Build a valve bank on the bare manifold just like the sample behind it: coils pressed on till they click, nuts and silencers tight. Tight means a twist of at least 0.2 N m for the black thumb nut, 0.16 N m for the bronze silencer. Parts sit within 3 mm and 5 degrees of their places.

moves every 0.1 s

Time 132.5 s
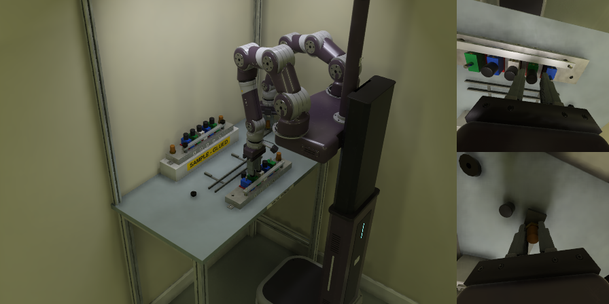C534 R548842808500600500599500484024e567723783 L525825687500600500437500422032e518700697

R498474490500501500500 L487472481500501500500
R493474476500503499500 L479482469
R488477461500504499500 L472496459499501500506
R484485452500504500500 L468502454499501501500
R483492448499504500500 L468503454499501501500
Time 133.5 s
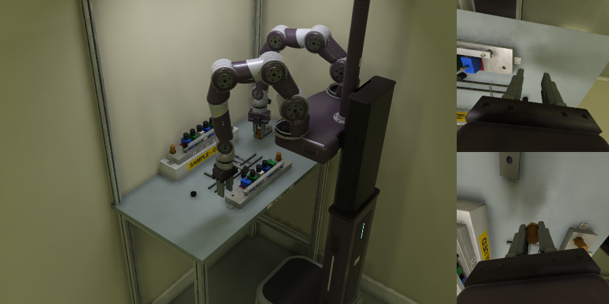C534 R533829762501600500595500467024e551705755 L495822645500600501434501425038e496694646

R484497448500506500500 L469503457498501500500
R484496449500506501500 L469502457499501501500
R485496449499506501500 L470502458499501501500
R485497448499506500500 L472504460500501501500
R484497448499506500500 L475505463
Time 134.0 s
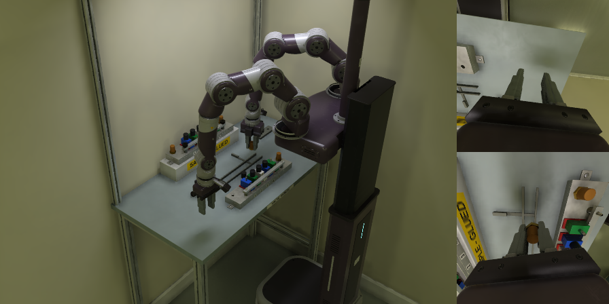C534 R523827733500600501590500457024e545703732 L478825622500600501432501427038e494698629

R484497448499506500500 L484509474499501500500
R484496448499505500500 L493511486
R484496449499505500500 L498506495
R485497449499506501500 L500501499
R485496448499506501500
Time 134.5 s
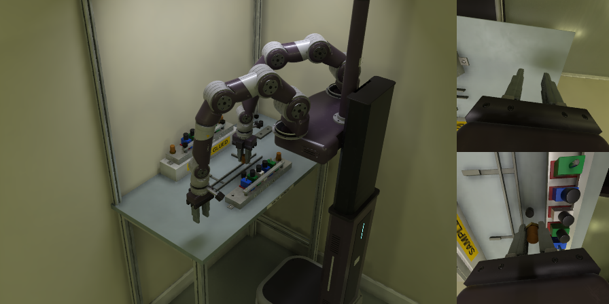C534 R514826705500600501585500447024e544705712 L474828617500600500432500427038e493704625

R484496448499505500500
R484497448499505500500
R484498448499505501500
R484502449499505501500
R485509452499504500500
